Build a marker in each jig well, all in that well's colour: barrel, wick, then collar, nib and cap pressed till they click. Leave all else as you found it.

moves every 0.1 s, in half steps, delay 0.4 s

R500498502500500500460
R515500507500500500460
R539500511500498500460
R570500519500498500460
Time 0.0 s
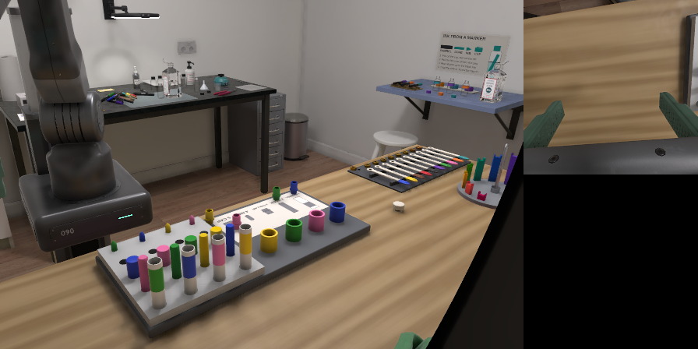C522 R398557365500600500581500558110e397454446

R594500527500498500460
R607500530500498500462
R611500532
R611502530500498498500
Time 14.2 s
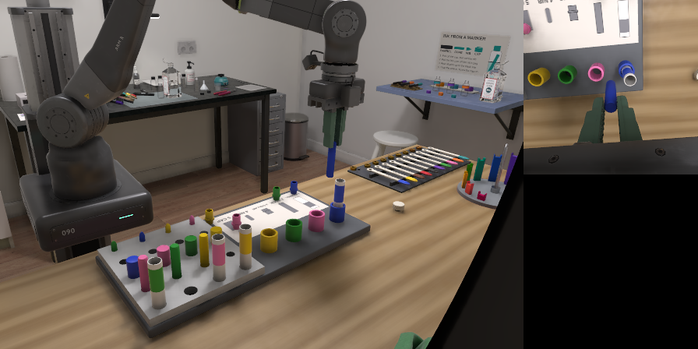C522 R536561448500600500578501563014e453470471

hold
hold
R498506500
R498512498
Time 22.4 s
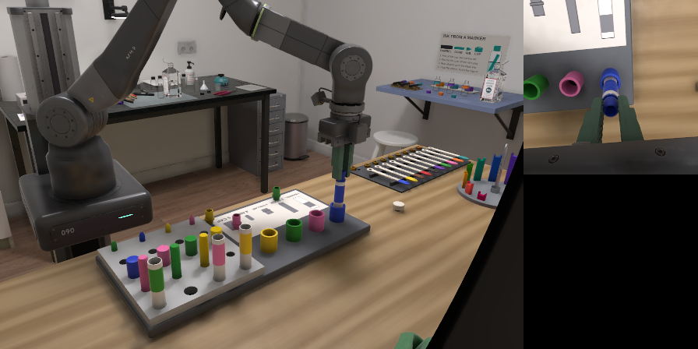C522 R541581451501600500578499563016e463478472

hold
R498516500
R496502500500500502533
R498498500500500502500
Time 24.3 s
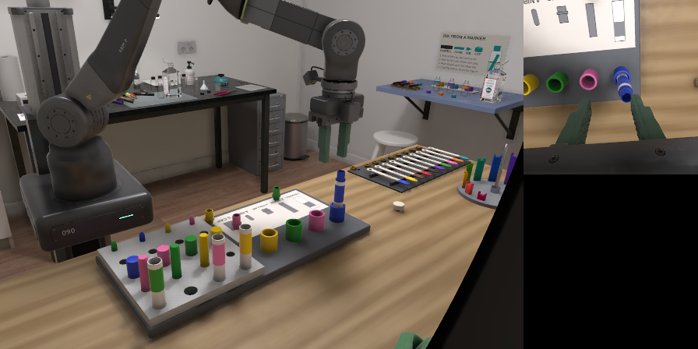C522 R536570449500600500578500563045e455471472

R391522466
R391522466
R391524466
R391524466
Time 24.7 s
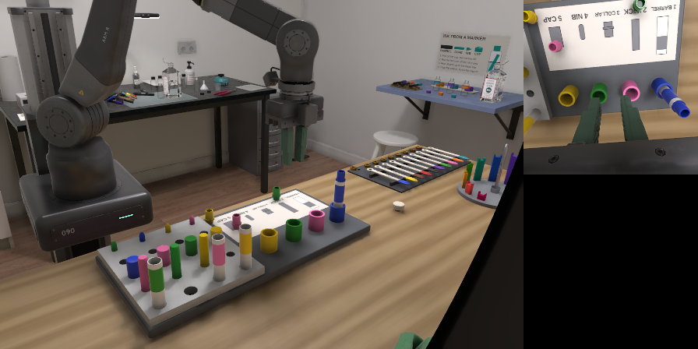C522 R512571442500600500578500563022e441462470

R391524466
R391524466
R391524466
R391524464
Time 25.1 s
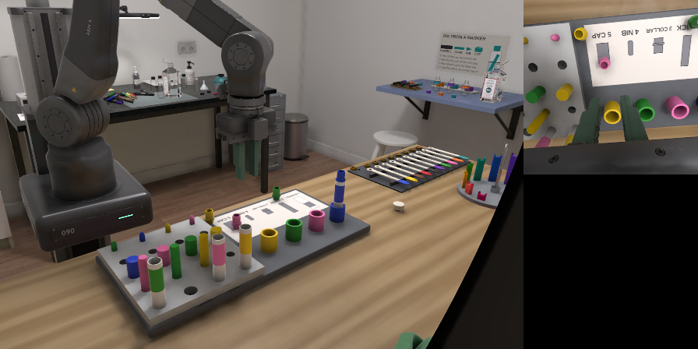C522 R491575435500600500578500563022e428457467

R393524466
R397534468
R407546469
R432562477
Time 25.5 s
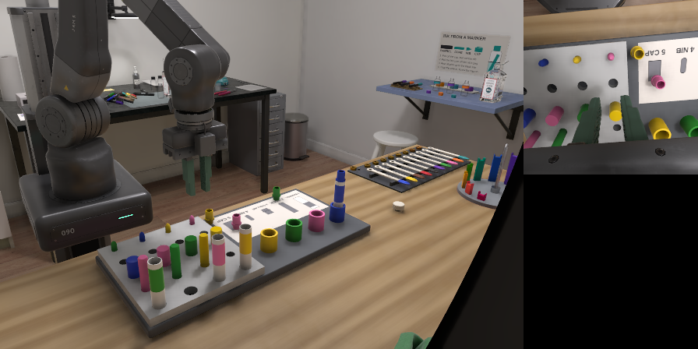C522 R465581427500600500578500563022e418454466

R459572487
R484564495
R496544498
R498522500
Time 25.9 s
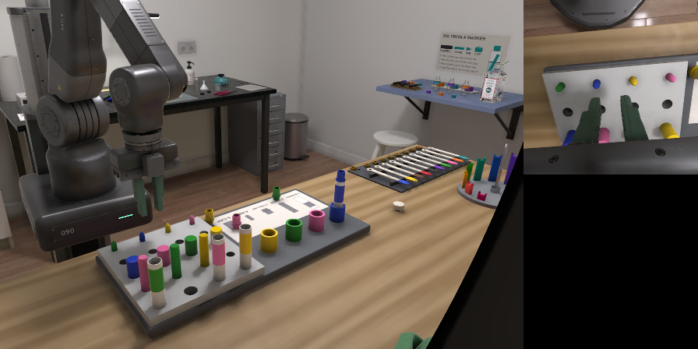C522 R444590421500600500578500563022e414453461

hold
hold
hold
hold
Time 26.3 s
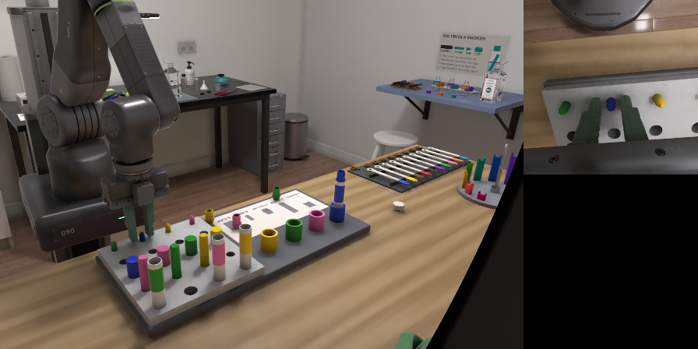C522 R441602420500600500578500563022e424458452

R500500500
R502500500
hold
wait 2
R498500500500500500478
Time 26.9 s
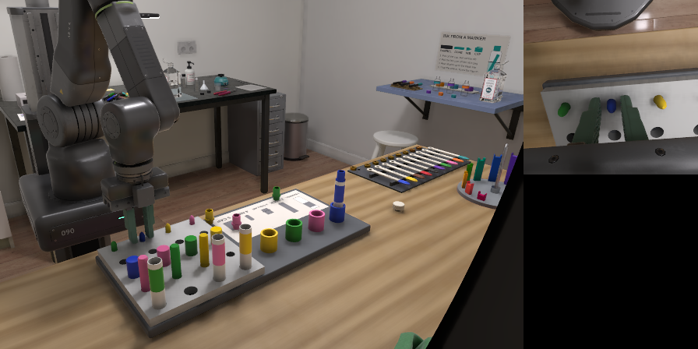C522 R441602419500600500578500563022e425458452

hold
hold
hold
hold
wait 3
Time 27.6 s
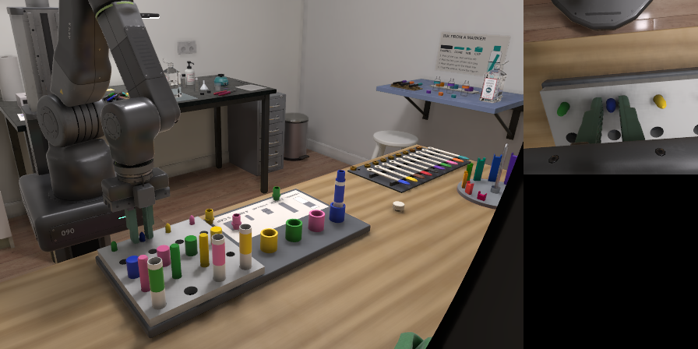C522 R441602419500600500578500563009e425458451

R500474502
R506448504
R527434510
R552434518
R578444526
R597458531
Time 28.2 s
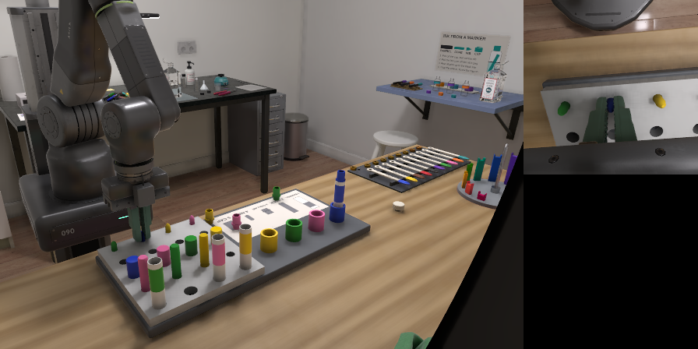C522 R441600419500600500578500563007e423457453

R605470534
R607474534
R607474534
R605474534
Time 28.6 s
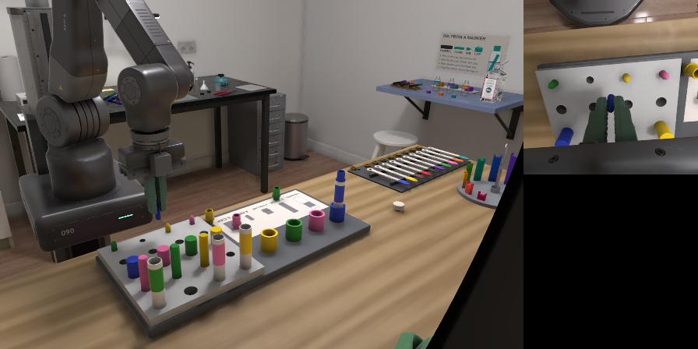C522 R452587423499600500578501563007e415453463

R605474534
R605474534
R605474534
R605472534
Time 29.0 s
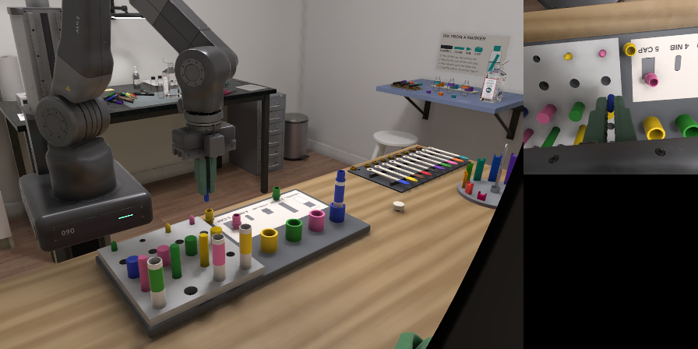C522 R475581430499600500578501563007e422455466

R605472534
R605474534
R605474534
R603474532
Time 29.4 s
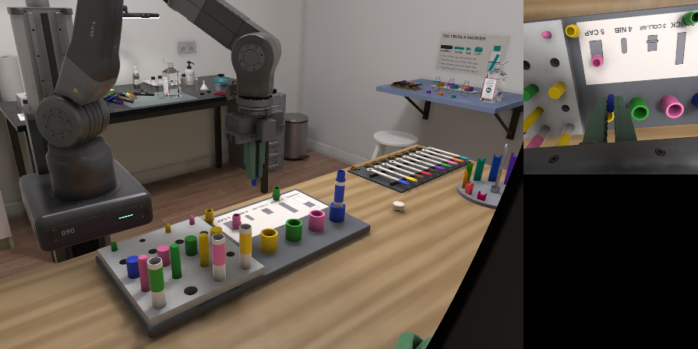C522 R498575437499600500578501563007e433459468

R597480531
R584490528
R560510519
R533526511
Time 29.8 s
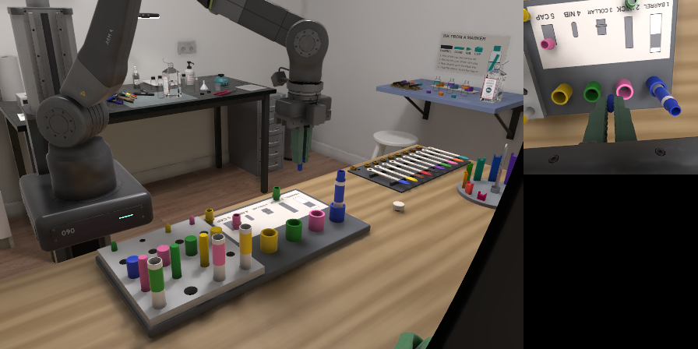C522 R521569445499600500578501563007e445465470

R512520505
hold
R496498500
hold
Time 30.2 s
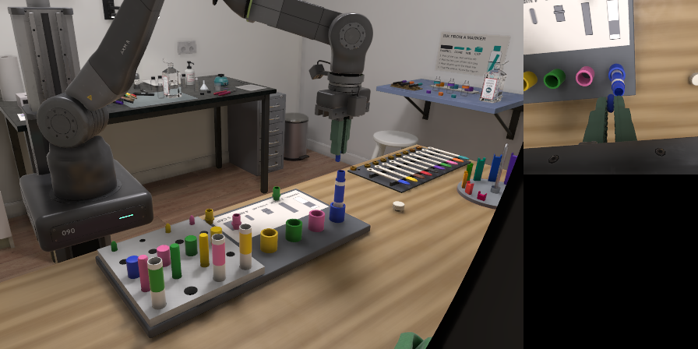C522 R538567450499600500578501563007e457473472

hold
hold
hold
R496498500
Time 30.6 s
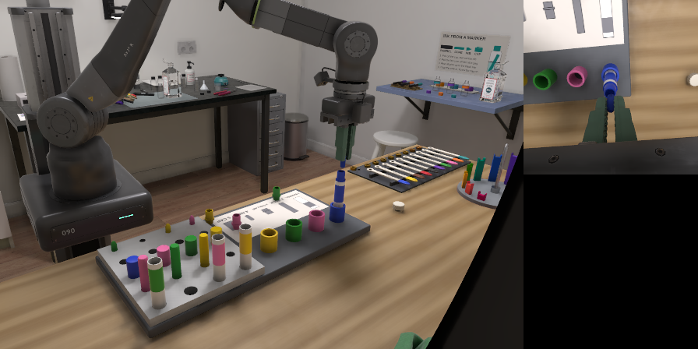C522 R541571451500600500578500563008e459475472

hold
R496496500
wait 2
R496506500
R496512500
R496516500
R498516500
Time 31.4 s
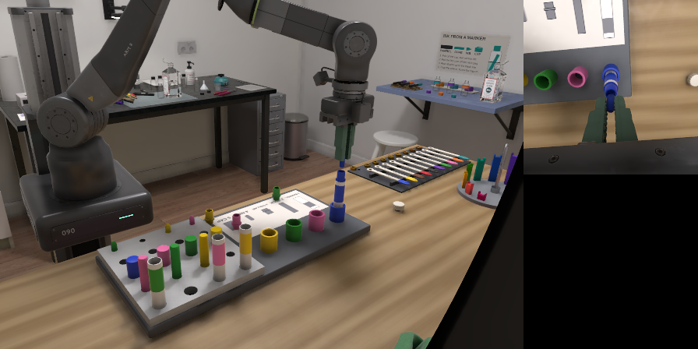C522 R541571451500600500578500563008e459474472

R498516500
R498514500
R498514500
R498514500
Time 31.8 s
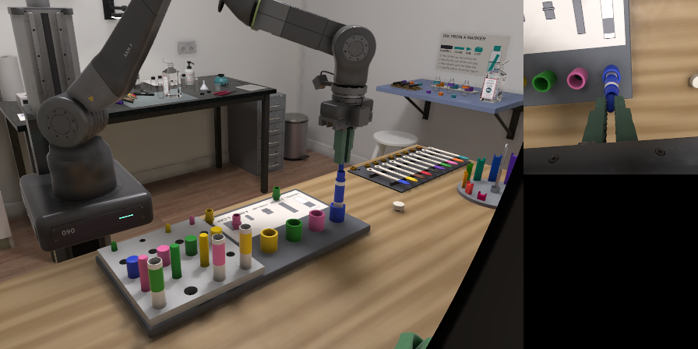C522 R541573451500600500578500563009e460475472

R496514500
R496518500
hold
hold
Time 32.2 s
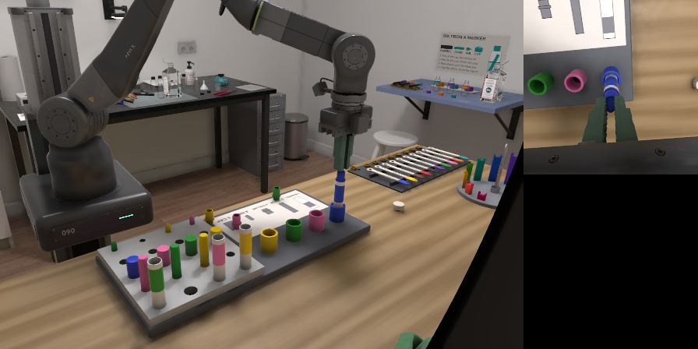C522 R541577451500600500578500563009e461476472

R498508500
R496500500500500500534
R496498500
hold
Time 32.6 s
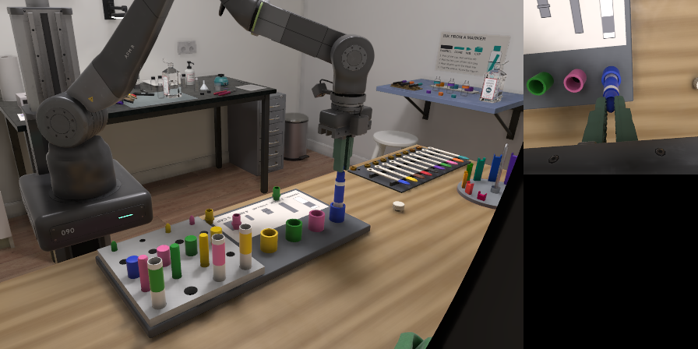C522 R541577451500600500578500563009e461476472

hold
R498496500
hold
hold
hold
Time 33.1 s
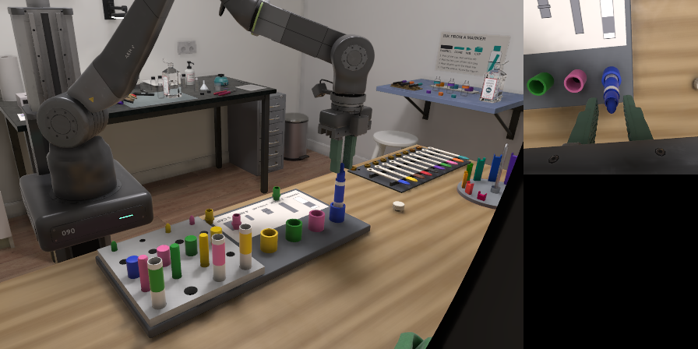C522 R541577451500600499578501563039e461476472

R496474498
R492452497500500500491
R477442488
R458446477
R435462463
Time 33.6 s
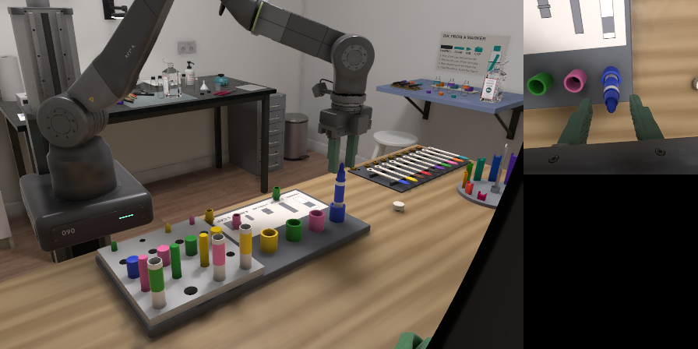C522 R541577451500600500578500563043e461476472

R420480452
R409496445
R405506443
R403510443
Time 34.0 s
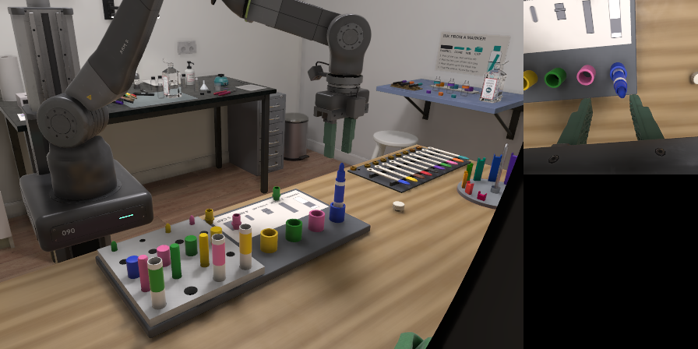C522 R537566448500600500578500563043e454471471

R403512443
R405512443
R405510443
R403510441
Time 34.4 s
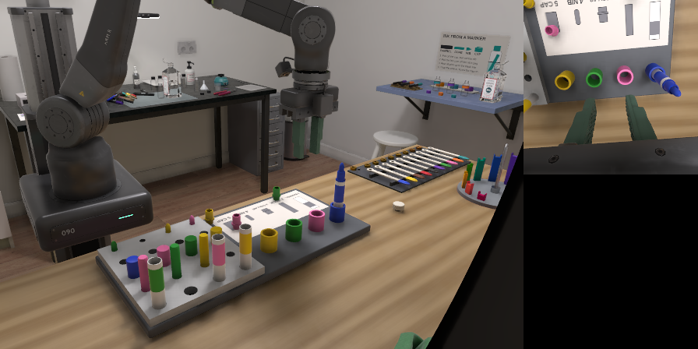C522 R521564439500600500578500563034e442463467

R403510441
R405512443
R405512443500500500500
R405512443
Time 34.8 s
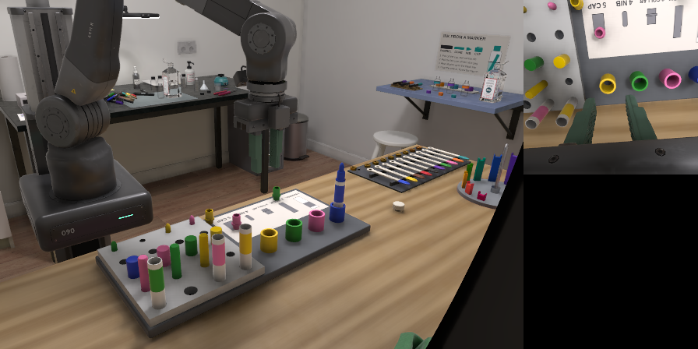C522 R498567425500600500578500563034e431458464

R405512443
R407518443
R409526445
R420538452
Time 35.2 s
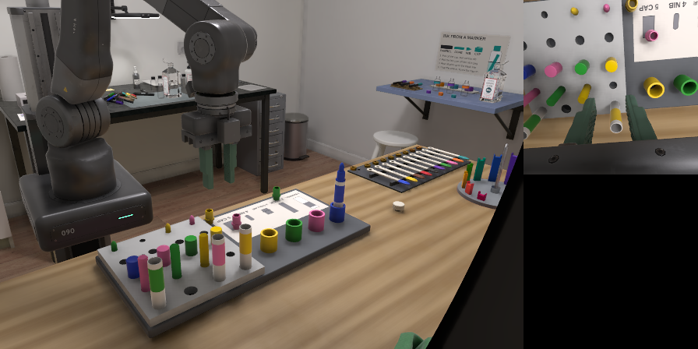C522 R478570412500600500578500563034e421455460

R433546459
R449558468
R462568479
R479576490
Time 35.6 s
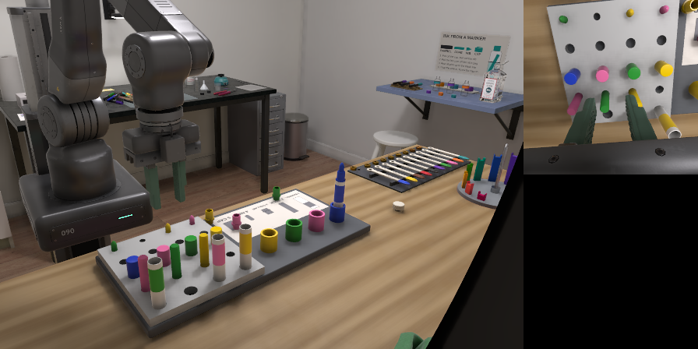C522 R460574401501600500578499563034e416455455

R492576497
R500560500
R500540502
R498520502
